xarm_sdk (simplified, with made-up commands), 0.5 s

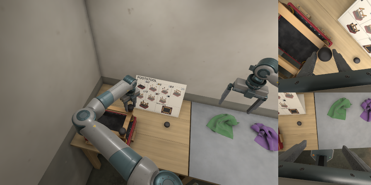R 602 32 516, 0 0 -100, 0 -100 0, 128. L 516 604 254, 0 0 -100, 89 -45 0, 57. Base. Camera -44 301 1176, 59 25 -76, 42 -91 3
right.set_servo_cartesian([602.5, 31.8, 515.9, 179.9, 0.1, 0.0])
right.set_gripper_position(850)
left.set_servo_cartesian([516.4, 604.2, 253.5, 180.0, 0.0, 63.0])
left.set_gripper_position(376)
base.move(0.0, 0.0, 0.0)

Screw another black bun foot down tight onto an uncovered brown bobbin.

right.set_servo_cartesian([602.7, 31.8, 515.9, 179.9, 0.1, 0.0])
left.set_servo_cartesian([516.5, 604.9, 253.5, 180.1, 0.1, 131.2])
base.move(0.0, -0.1, 0.0)
